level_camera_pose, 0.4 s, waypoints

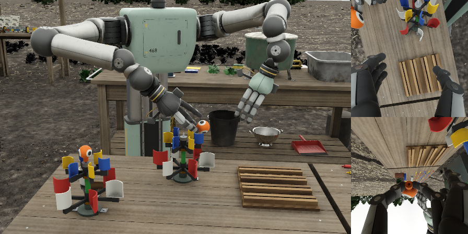R 64 422 1178, 74 68 -2, 3 0 100, 11, tips 0 -16 145, 23 80 144, 0 12 146, -23 80 144. L 253 403 1274, -37 93 3, 37 12 92, 104, tips 0 62 145, 23 -59 147, 0 -59 147, -23 -59 147. Base. Camera 1550, 0 31 95, 100 -1 0
R516606544574568498503500600011t500500500i500500500m500500500r500500500 L563601568463593503537512592104t500500500i500500500m500500500r500500500 B500500500

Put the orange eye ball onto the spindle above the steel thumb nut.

R516606544574568498503499600000t500506498m500493497 L544598549422563503518517597077t500489500i500518500m500518500r500518500
